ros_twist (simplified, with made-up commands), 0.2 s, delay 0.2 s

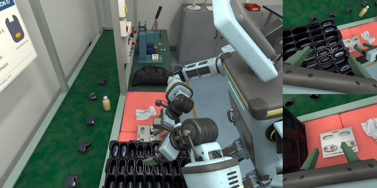R 453 -56 136, 57 0 -82, 0 -100 0, 65. L 458 190 319, 49 -29 -82, -50 -86 1, 110. Base. Camera 482 557 864, 5 -77 -64, -100 -5 -2

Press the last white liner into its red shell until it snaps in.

right_twist: {linear: {x: -0.024, y: -0.028, z: 0.092}, angular: {x: 0.00, y: -0.02, z: 0.00}}
right_gripper: {position: 0.110}
left_twist: {linear: {x: 0.000, y: 0.000, z: 0.000}, angular: {x: 0.00, y: 0.00, z: 0.00}}
left_gripper: {position: 0.110}
cmd_vel: {linear: {x: 0.000, y: 0.000}, angular: {z: 0.00}}
